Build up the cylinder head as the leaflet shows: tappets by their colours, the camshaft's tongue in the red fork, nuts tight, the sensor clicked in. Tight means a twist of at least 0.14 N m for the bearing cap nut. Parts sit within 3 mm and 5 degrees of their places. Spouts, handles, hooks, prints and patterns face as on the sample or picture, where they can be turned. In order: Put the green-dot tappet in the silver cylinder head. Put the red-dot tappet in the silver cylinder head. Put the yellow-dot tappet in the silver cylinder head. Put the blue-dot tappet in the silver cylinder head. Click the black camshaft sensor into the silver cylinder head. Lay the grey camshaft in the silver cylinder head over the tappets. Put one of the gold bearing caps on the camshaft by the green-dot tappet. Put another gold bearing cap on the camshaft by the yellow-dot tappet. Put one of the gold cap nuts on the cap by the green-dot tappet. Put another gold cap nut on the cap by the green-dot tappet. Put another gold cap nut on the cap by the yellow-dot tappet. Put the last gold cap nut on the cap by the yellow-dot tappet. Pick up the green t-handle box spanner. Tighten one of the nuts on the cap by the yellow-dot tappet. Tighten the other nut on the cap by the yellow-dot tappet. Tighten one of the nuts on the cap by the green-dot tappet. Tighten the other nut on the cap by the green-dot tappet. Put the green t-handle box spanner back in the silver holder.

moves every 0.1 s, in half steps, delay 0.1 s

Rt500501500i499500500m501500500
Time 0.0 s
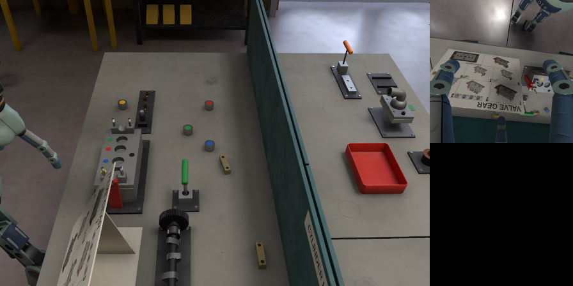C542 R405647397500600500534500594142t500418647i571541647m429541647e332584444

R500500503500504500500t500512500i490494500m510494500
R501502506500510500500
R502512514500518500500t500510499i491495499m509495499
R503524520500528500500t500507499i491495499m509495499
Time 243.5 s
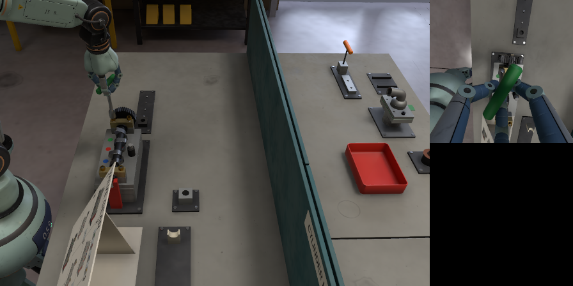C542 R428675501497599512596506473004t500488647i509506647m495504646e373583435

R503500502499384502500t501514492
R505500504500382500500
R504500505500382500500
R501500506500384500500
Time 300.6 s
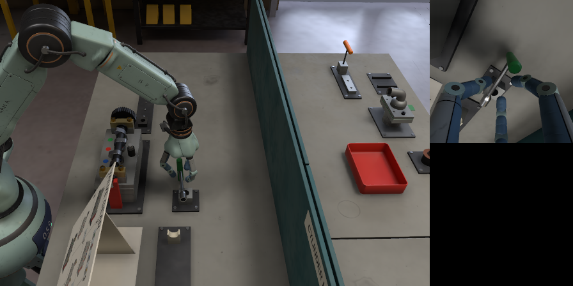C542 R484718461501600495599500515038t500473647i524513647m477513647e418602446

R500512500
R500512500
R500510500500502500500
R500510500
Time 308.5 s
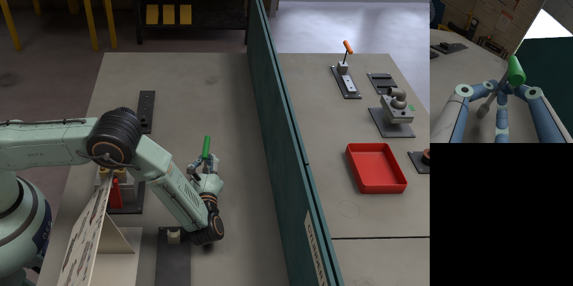C542 R502717475500496600600499500003t500486646i504505643m494505643e451651422

R500500503493500500500
R499500504492500501500
R499502504493500500500
R499506504496500499500
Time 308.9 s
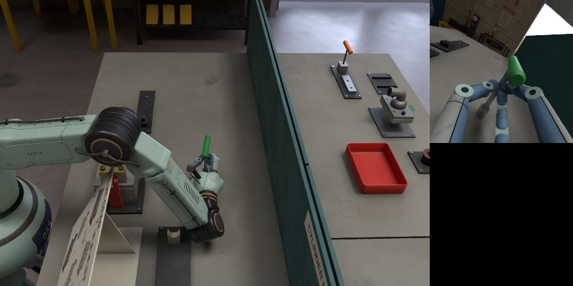C542 R502718476500501600600500500003t500486646i504505643m494505643e450649422

R500508503
R500508500
R500508500
R500498500
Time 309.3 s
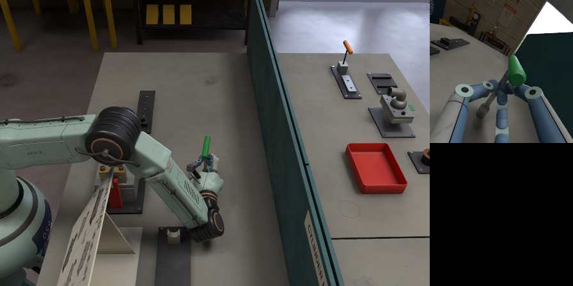C542 R502719476500502600600499500003t500486646i505505644m495505643e450649422

hold
hold
R500500500
hold
hold
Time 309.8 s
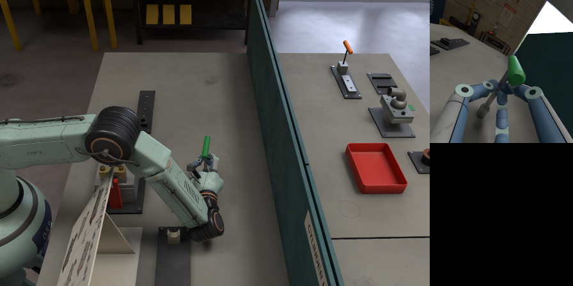C542 R502719477500502600600499500003t500486646i504505644m494505643e450649422

Rt500522486i480486482m519488484
R500500500t500506495i497496495m503497496
Rt500486500i518508502m483508503
Rt500480500i525512503m476512504
Rt500479501i525512504m476512504
Rt500489501i514508502m486508502
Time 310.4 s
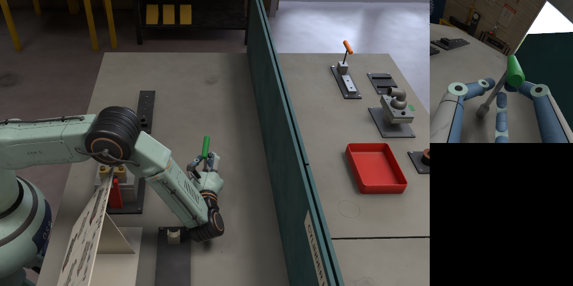C542 R502719477500502600600499500027t500475646i517510645m483510645e450649422

Ri505503501m495503501
Rt500501500
hold
hold
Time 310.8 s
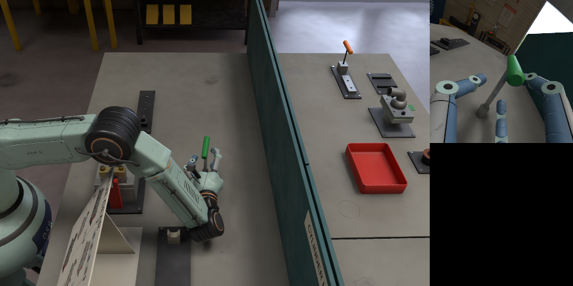C542 R502719477500502600600499500055t500464647i530518647m470518647e450649422

hold
R501500488
R500500477
R500500473
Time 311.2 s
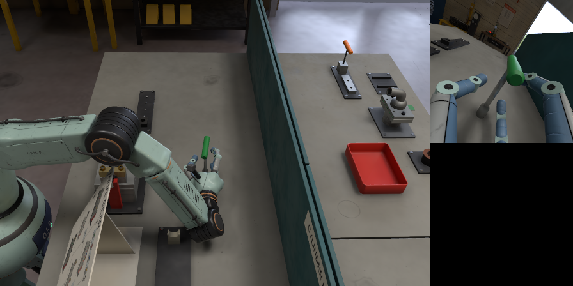C542 R502719476500502600600499500054t500465646i530518647m470517647e450649422

R499500472
R499500472
R500498473
R502498471
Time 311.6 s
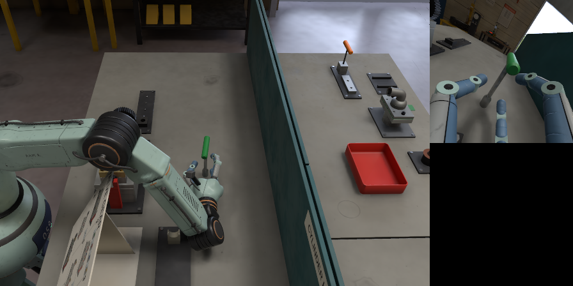C542 R502719470500502600600499500054t500465646i530518647m470517647e450650418

R502500471
R499500474
R500498480
R501498488
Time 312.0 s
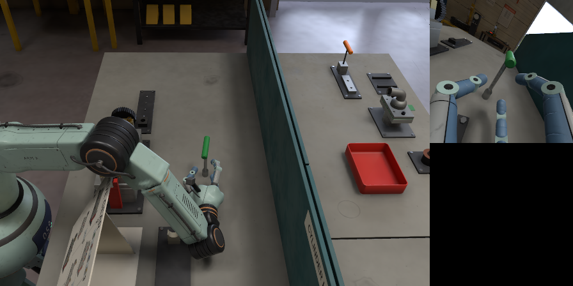C542 R502719463500502600600499500054t500465646i530518647m470517647e449650415

R500500497
hold
hold
R500486500t500494500i505503500m495503500
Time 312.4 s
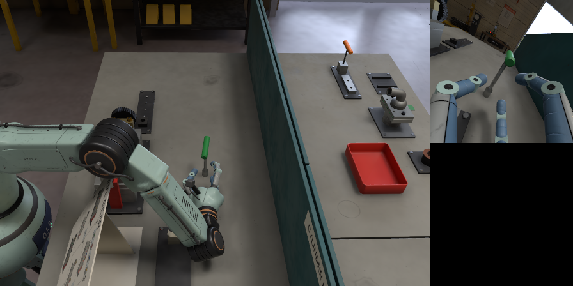C542 R502718462500502600600499500054t500465646i530518647m470517647e449650414

R500472500
R500464500
R500458500497500500500
R502450504487500500500
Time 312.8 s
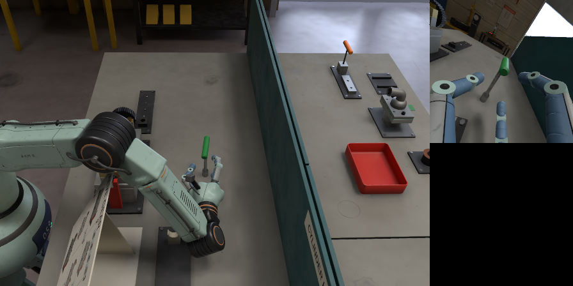C542 R502712462500502600600499500065t500459646i535520647m465520647e448646414

R501444508476500502500
R498440516458500503500
R498444523442500504500
R497456528429500505500
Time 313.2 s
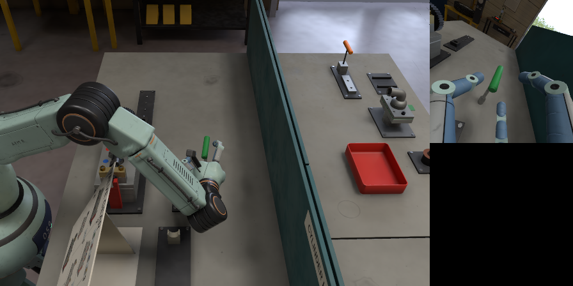C542 R502701465500527596600501500065t500459646i535520647m465520647e441630418

R497470530424500505500
R498478533419502505500
R499486534420502503500
R499492534422504501500
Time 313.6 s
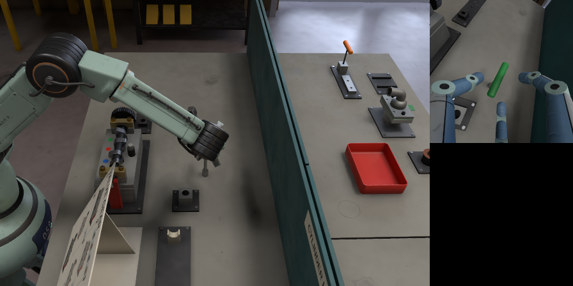C542 R501696471499575566600504497066t500459646i535520647m465520647e427609431

R501498533422504501500
R500502530432504501500
R499508524446504502500
R500510517457502501500
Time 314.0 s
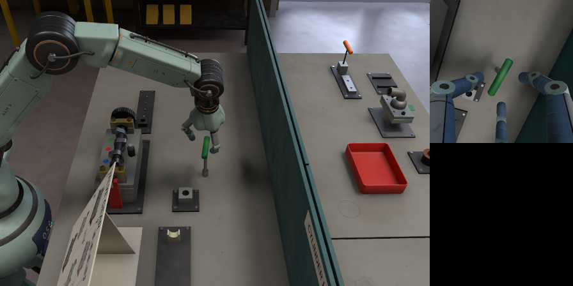C542 R501697476500598519600502493066t500459646i535520647m465520647e422605444

R499512512468502499500
R498516506483502500500
R499516502494500501500
R498512499
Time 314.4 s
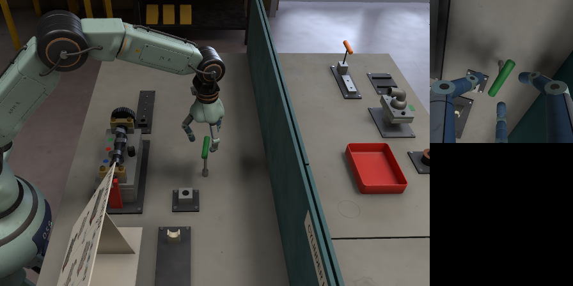C542 R501699478500600500600500491066t500459646i535520647m465520647e423608452

hold
hold
hold
R500512500500498500500
R500524500
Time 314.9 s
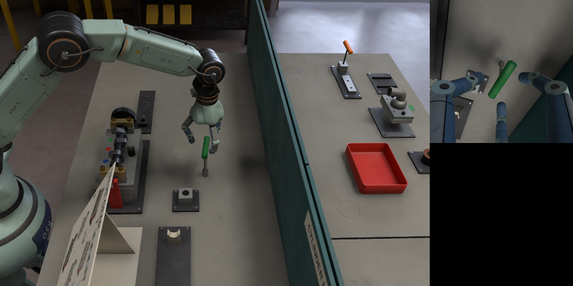C542 R501700478500600500600500491066t500459646i535520647m465520647e424608452

R500532500
R498534499
R498532499
R500530500
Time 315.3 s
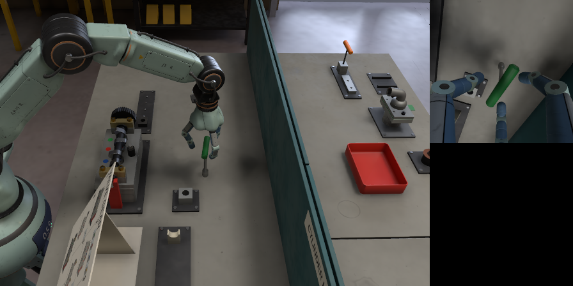C542 R501707478500600500600500492066t500459646i535520647m465520647e425610452

R500530500
R500524500
R500514500
hold
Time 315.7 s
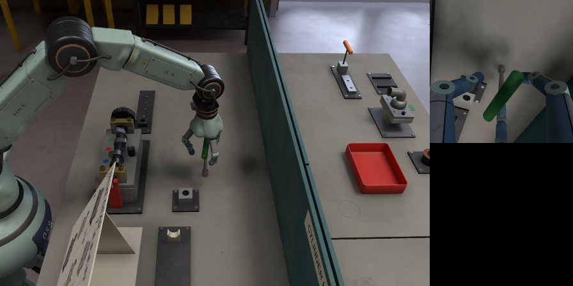C542 R501713478500600500600500492066t500459646i535520647m465520647e427612453

hold
hold
Rt500505500i495497500m505497500
hold
Rt500505500i495497500m505497500
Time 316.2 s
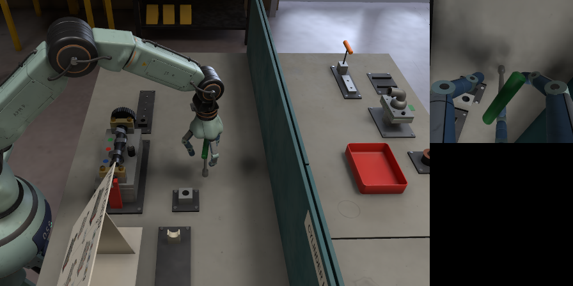C542 R501714478500600500600500492064t500460647i534520647m465520647e427612453

Rt500505500i495497500m505497500
Rt500505500i495497500m505497500
Rt500505500i495497500m505497500
Rt500505500i495497500m505497500
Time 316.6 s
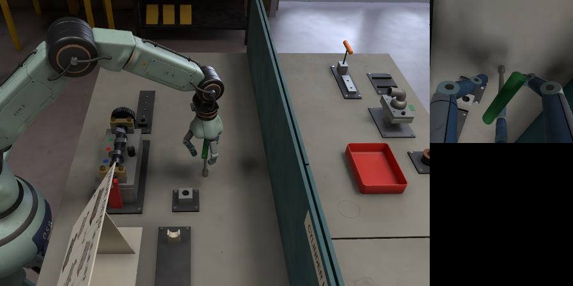C542 R501713478500600500600500492049t500467647i528516647m472516647e427612453

Rt500505500i495497500m505497500
Rt500505500i495497500m505497500
Rt500505500i495497499m505497499
Rt500505500i495497499m505497499
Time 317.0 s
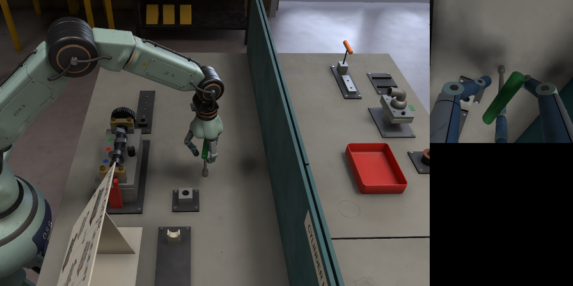C542 R501713478500600500600500492036t500473646i522513647m478513647e427612453

Rt500505500i495497500m505497500
Rt500505500m504498500
Rt500505500i496498500m504498500
Rt500505500i495497500m504497500
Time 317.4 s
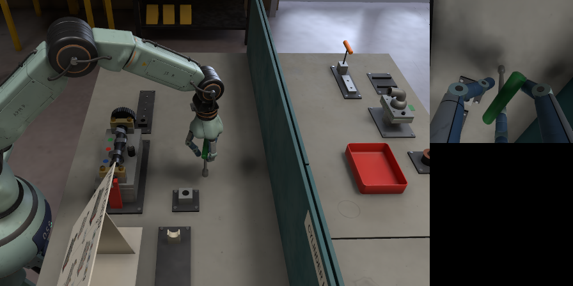C542 R501713478500600500600500492024t500479646i517510647m483510647e427612453

Rt500505500m504498500
Rt500505500i496497500m504498500
Rt500505500i495497500m505498500
Rt500505500i495497500m504497500
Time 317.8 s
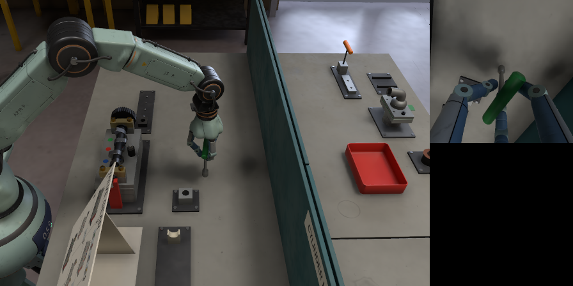C542 R501713478500600500600500492013t500486647i512507647m487507647e427612453

Rt500503500i497498500m504497500
Rt500499500i500500499m505497500
Rt500504498i495497497m504498498
Rt500508496i489493494m508495494
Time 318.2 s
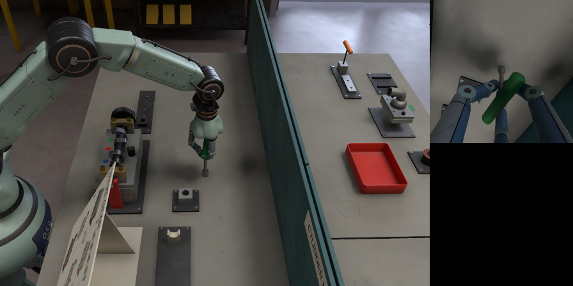C542 R501713478500600500600500492007t500488647i510506648m491505648e427612453

Rt500510495i487493493m509495493
Rm509495494
Ri489493494
Rt500508496
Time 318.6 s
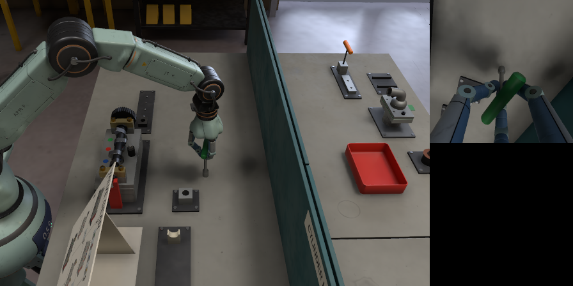C542 R501714478500600500600500492005t500489646i509506647m492505646e427612453

hold
hold
R500490500
R500480500
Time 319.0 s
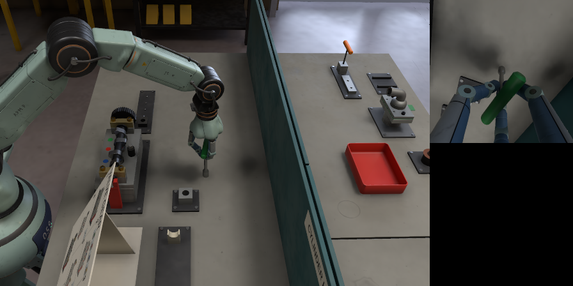C542 R501713478500600500600500492005t500489646i509506647m492505646e427612453

R500474500
R500474500
R500474500t500509496i488491493m510494494
R500474500t500511495i487491492m511494493
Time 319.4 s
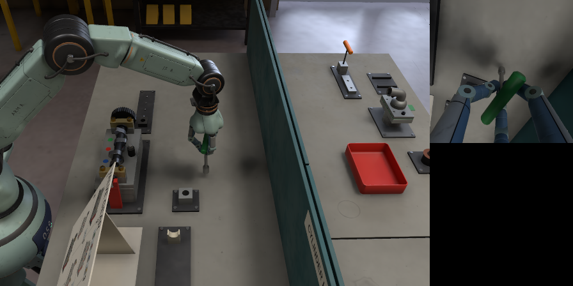C542 R501708478500600500600500492005t500489646i509506647m492505646e426611453

R500476500t500512494i486490491m513493492
R500482500
R500490500
hold
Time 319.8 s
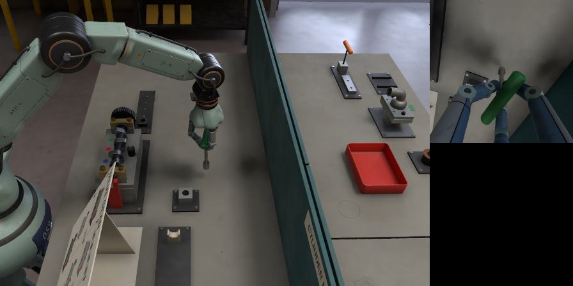C542 R501704478500600500600500492005t500489647i509505647m492505646e424609452

hold
R498484496499496502500
R494470488498492503500
R487468470496486509500
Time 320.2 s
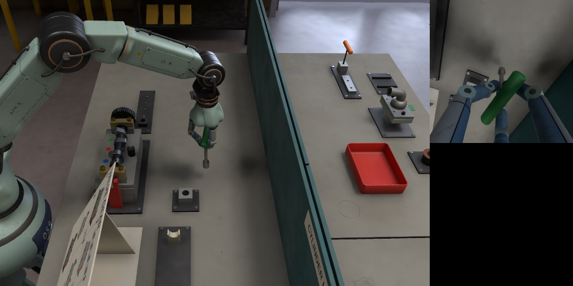C542 R500701477499600499600501494005t500489647i509505647m492505646e424609452

R480476450492476514500
R473486432491466518500
R467498423490462523500
R470510433492466521500
